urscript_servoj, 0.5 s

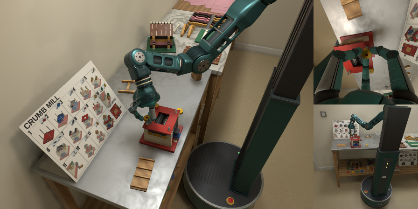R joints -45 38 74 43 -112 98, 373 390 1018, 0 0 -100, 80 -60 0, 21, tips 0 -18 152, 18 10 153, -15 9 152. Torso joints 798. Base. Camera 89 965 1700, 28 -67 -69, -92 -39 0
servoj([-0.7830, 0.6619, 1.2902, 0.7515, -1.9545, 1.7176])
rq_move(219)
set_thumb([0.000, -0.018, 0.152])
set_index([0.018, 0.010, 0.153])
set_middle([-0.015, 0.009, 0.152])
set_torso([0.798])
set_base([0.000, 0.000, 0.0000])

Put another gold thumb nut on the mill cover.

servoj([-0.7791, 0.6570, 1.2851, 0.7491, -1.9495, 1.7074])
rq_move(244)
set_thumb([0.001, -0.008, 0.148])
set_index([0.007, 0.000, 0.147])
set_middle([-0.006, 0.005, 0.148])
